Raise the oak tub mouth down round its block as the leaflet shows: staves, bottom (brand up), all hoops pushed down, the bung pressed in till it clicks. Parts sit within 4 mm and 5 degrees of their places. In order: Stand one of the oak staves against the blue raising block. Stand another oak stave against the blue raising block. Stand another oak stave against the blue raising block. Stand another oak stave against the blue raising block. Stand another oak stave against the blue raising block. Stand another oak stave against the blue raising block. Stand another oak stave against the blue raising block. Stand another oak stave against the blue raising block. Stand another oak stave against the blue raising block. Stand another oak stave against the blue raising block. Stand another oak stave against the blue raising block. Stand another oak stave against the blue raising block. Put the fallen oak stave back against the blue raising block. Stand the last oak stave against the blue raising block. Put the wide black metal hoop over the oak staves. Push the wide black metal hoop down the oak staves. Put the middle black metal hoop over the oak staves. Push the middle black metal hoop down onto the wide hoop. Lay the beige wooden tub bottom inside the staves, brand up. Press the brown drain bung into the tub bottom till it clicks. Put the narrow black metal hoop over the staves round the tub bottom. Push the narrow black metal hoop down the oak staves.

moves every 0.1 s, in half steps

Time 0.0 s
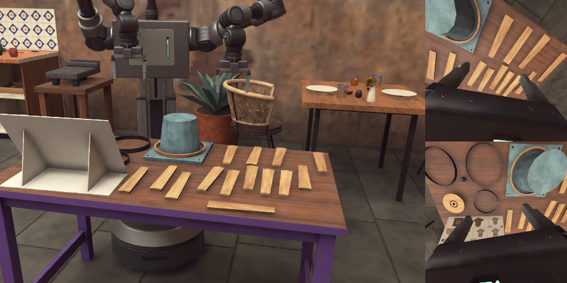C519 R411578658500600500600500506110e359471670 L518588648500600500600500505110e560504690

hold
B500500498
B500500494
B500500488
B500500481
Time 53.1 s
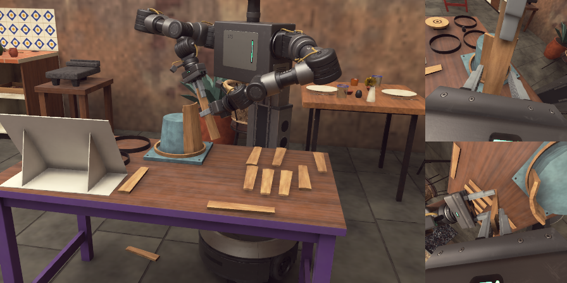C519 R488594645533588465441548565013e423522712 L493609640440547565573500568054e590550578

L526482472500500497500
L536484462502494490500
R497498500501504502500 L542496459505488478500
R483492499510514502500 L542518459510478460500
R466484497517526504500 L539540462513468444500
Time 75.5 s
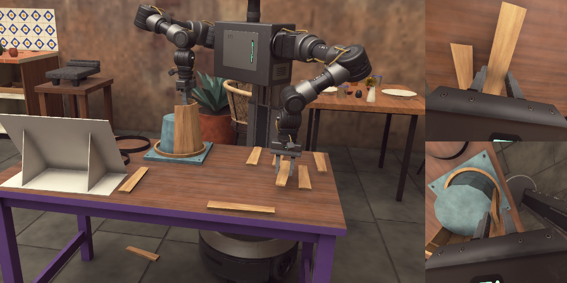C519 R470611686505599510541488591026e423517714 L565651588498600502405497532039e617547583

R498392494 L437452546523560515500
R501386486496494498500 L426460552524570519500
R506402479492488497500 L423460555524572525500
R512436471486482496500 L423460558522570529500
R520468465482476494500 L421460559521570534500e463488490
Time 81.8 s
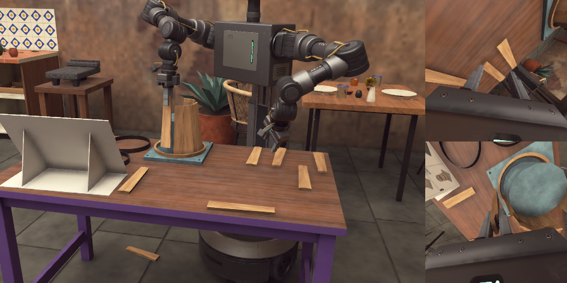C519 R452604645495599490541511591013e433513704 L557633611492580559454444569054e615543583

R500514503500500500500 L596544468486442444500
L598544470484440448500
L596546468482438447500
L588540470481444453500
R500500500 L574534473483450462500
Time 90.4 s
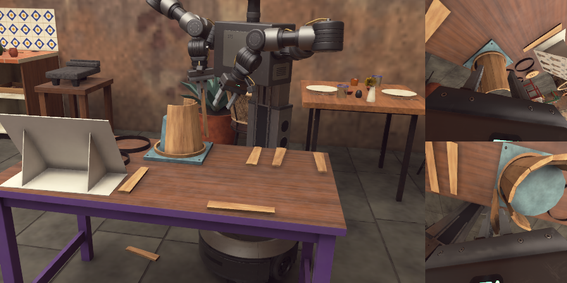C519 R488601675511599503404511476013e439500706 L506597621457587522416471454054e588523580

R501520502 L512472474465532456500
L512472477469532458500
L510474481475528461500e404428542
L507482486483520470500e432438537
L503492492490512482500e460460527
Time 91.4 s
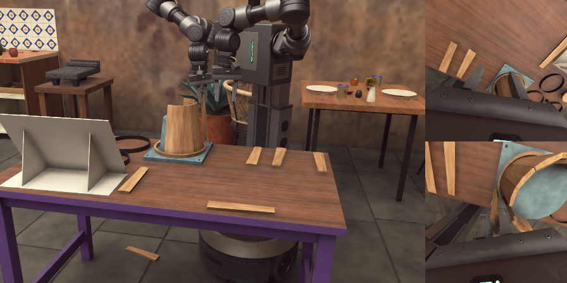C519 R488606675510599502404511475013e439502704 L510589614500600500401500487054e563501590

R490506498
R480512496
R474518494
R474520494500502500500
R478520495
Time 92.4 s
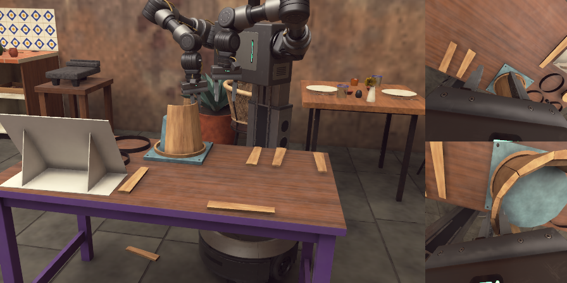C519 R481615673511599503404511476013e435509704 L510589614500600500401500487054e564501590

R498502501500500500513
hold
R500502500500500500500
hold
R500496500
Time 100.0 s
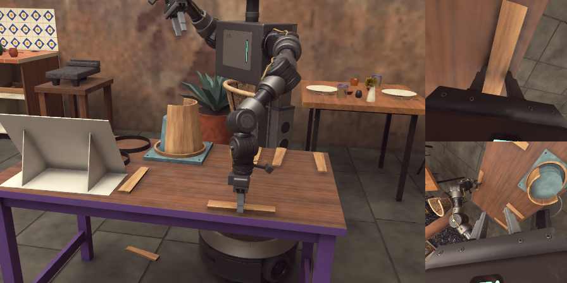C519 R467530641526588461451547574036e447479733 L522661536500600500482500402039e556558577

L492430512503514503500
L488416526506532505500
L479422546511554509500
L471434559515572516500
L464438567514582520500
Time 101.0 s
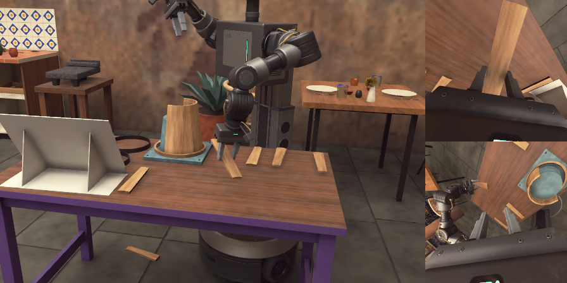C519 R467530641526588461451547574036e447479733 L509626563483595525404489475039e571535574

L463436571503582539500e523472501
L464436570501580543500e519470503
L464434570499578547500
L464434570498576548500
L464434570496574551500
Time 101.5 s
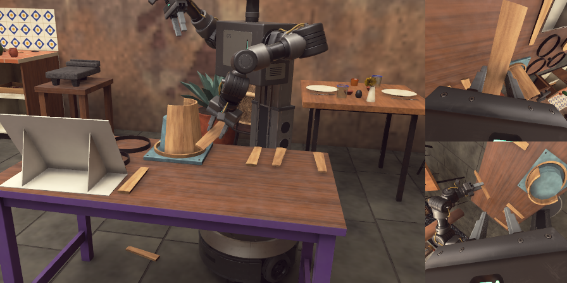C519 R467530641526588461451547574036e447479733 L499609581471586542423453543039e576528574

L466434568494572553500
L466434568492570556500
L464434569490568558500
L464434570489566559500e510490501
L464432569488564563500e509486502
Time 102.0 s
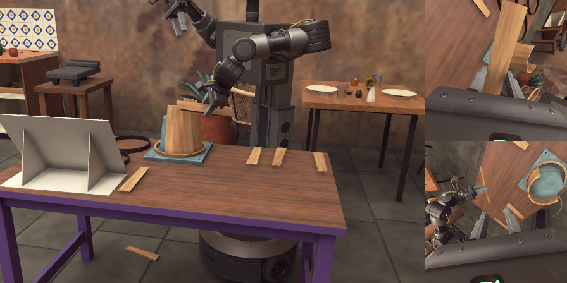C519 R467530641526588461451547574036e447479733 L490592599462573557493437577039e579526575

L466432568485560566500
R500500500 L467434566484556568500
R501506498 L467432566483554569500
R504514495 L467432566483550572500
R508530488 L468438562483544569500
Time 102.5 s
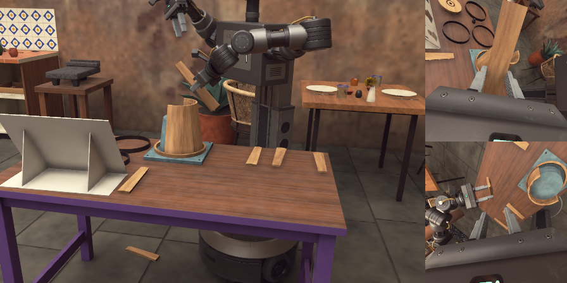C519 R467530641526588461451547574036e447480733 L482576615455558567560464571039e580524575

R513542482500502500500 L472446555485538561500
R511536483 L482462537488526542500
R506524490 L489478519493512523500
L496490507499504510500
L499498504500502503500
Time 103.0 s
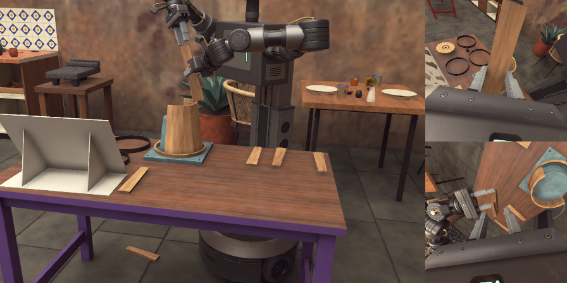C519 R469538637526588461452547574036e445484729 L477566626451547574583500555039e578525575

hold
R500500500 L500500500
B500500501
B500500511
B500500529
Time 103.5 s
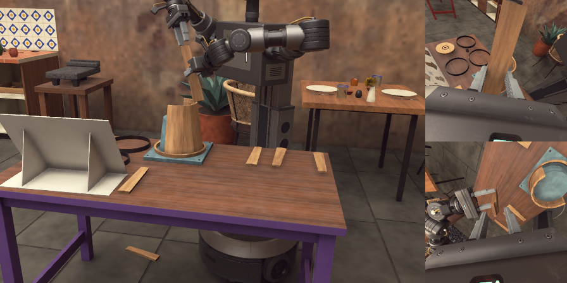C519 R470538636526588461451547573036e445484728 L478566625451547573583500556039e580525575

R504500498 L504498498 B500500546
B500500552
B500500547
B500500531
B500500512
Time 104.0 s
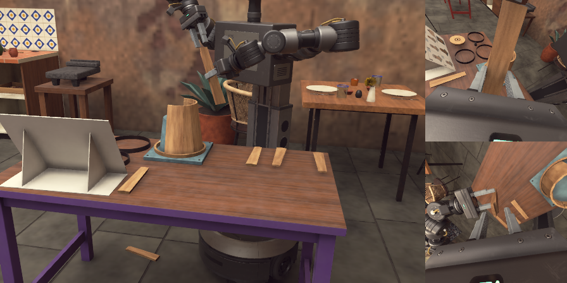C519 R488539624532589466440546565036e448484711 L497566614439546565573500569039e605525582

R490498506 L491500508
hold
R498500501
hold
hold
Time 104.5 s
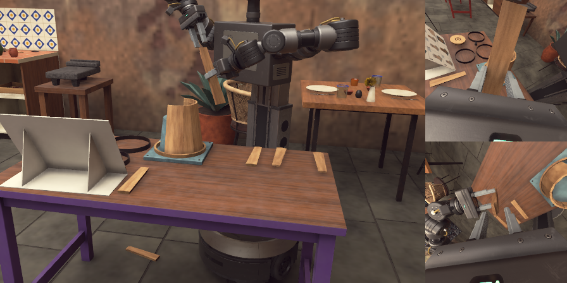C519 R487538624532588466440547565036e447484711 L496566614439547564573500569039e605525582

hold
hold
hold
hold
R503504497
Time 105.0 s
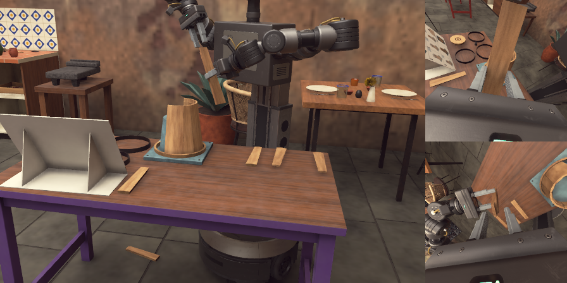C519 R487538624532588466440547565036e447484711 L496566614439547564573500569039e605525582

R506510495
R509526490
R513540484
R517546480
R517544480
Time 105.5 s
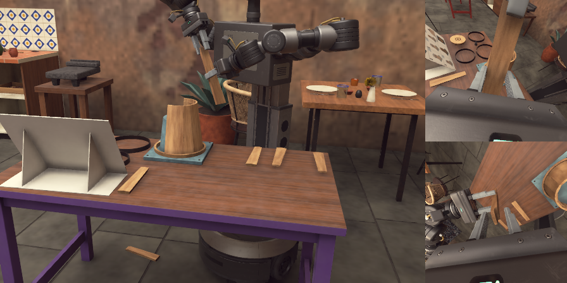C519 R490546621532588466440547565036e448489706 L496566614439547564573500569039e605525582

R514532486
R506516492
hold
R500500503500500500464
hold
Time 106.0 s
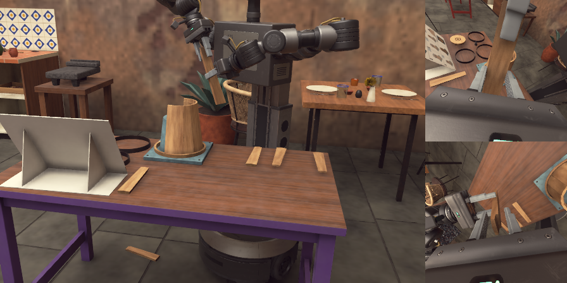C519 R491551619532588466440547565030e448491704 L496566614439547564573500569039e605525582

hold
hold
L500500500500500500515
hold
hold
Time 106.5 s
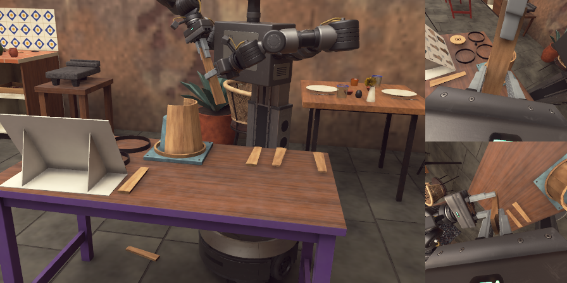C519 R491551619532589466440547565013e448491704 L496566614439547564573500569049e605525582

hold
L502498499
L514490488
L526484475496500498500
L534490472488502492500
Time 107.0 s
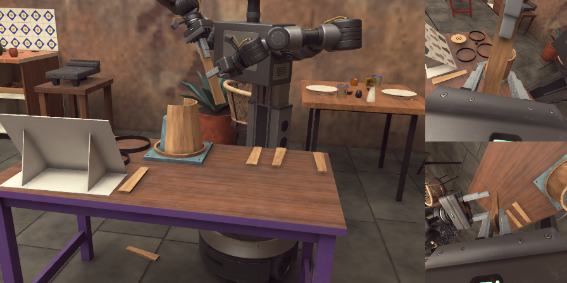C519 R491551619532589466440547565013e448491704 L500564611440549563573500569054e607524582

R497502503502504499500 L533504477479502484500
R480512514509516498500 L525524495468504474500
R461526528516532497500 L515544508459506469500
R438540541523552496500 L510552512455506465500
R419552552531570497500 L513552513454506463500e431428514
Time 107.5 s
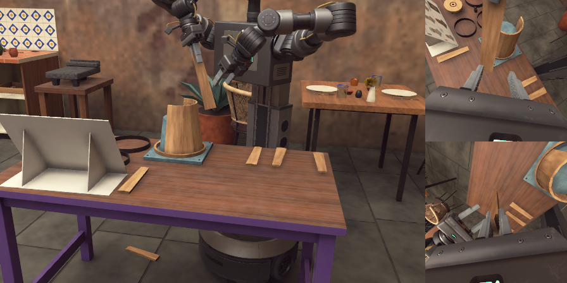C519 R482557625525592470463538585013e444493705 L505573610458579545576503565054e601513584

R411558559533578499500 L515550511455508465500e422428518
R412560560531580500500 L519550510455508465500
R414558559528582503500e470512520 L518548509456508463500
R412558560525584505500e477502522 L516544507458508462500
R411558561519584507500e479500522 L514536507463508468500
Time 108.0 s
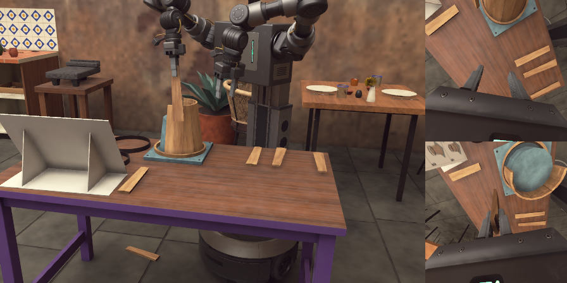C519 R459573641505598484534514593013e436497710 L510586612490599511582502558054e577496590

R414560559516582510500e481504518 L511526507472506476500
R424574553513574510500e476522509 L508516504483502486500
R441590541509560508500e476538499 L506508501492500494500
R465608524505536506500e477556488 L503504500497500497500
R485610510503516503500e482562481 L500500500
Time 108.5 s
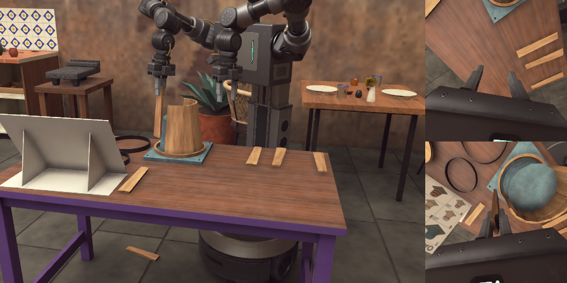C519 R443593651492599493574511566013e430505712 L511589613500600500583500556054e565492595

R495584504501506502500
R498548501
R501518502
hold
hold
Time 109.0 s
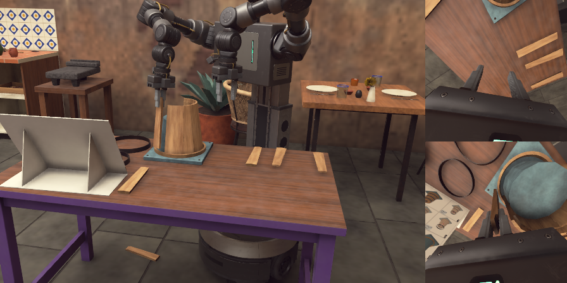C519 R443606652492599493576511564013e428513709 L511589613500600500583500556054e564492595

hold
R504502502
R507506505
R516512513
R521518519
R521520519
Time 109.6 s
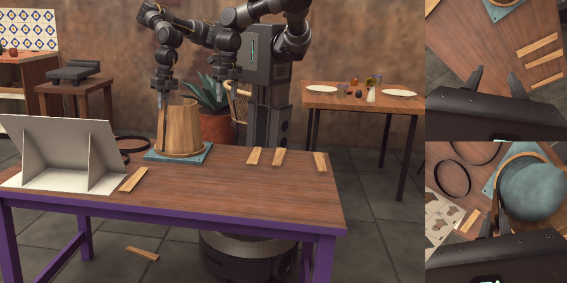C519 R446609655491599493576511564013e427514709 L511589613500600500583500556054e564492595

R517518514498500501500
R510520509
R507524505
R501522502
R500514500
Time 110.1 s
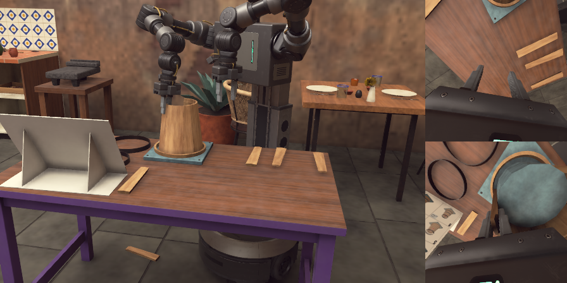C519 R448615656491599493576512564013e426518708 L511589613500600500583500556054e564492595

R500506500
R501502502500500500513
hold
hold
hold
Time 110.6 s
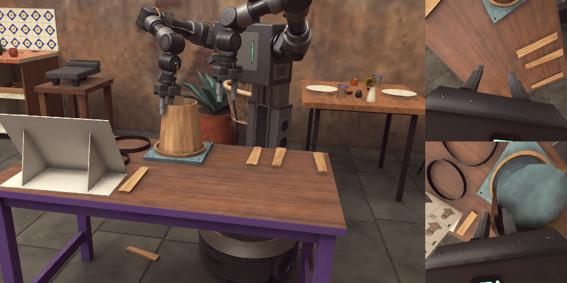C519 R448615656491599493576512564026e426519708 L511589613500600500583500556054e564492595

R500496500
R501484502
R504464502
R505424503e508444516
R507390505e515418527
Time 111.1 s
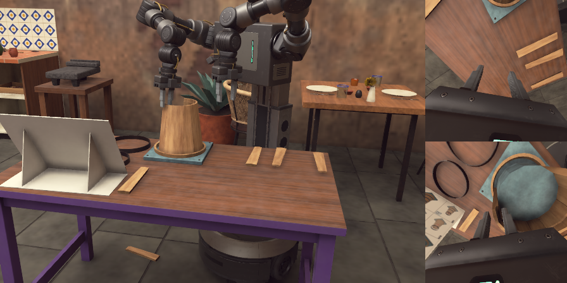C519 R449604657491599493576512564026e427513710 L511589613500600500583500556054e564492595

R505396506
R504424505
R501460502
hold
hold
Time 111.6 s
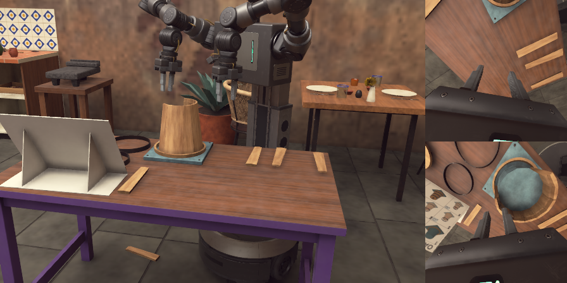C519 R449590657491599493576512564026e429501714 L511589613500600500583500556054e564492595

hold
B500500501
B500500511
B500500526
R502500496 L503500497 B500500536
